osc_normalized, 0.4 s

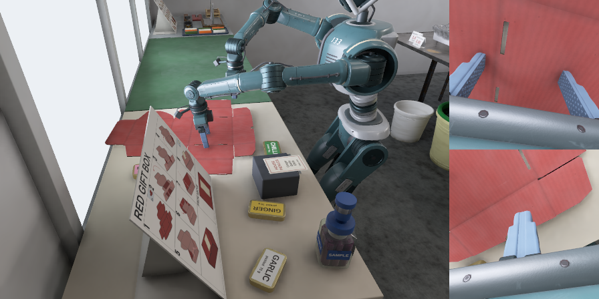R 490 -13 124, 1 0 -100, -24 -97 0, 0. L 596 167 17, -17 -1 -99, 7 -100 0, 95. Base. Camera 437 1251 678, 7 -83 -55, -100 -7 -2

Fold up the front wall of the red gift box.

[-0.288, 0.275, -0.118, -0.023, -0.082, 0.448, 1.00, 0.000, 0.000, 0.000, 0.000, 0.000, 0.000, -0.73, 0.000, 0.000, 0.000]
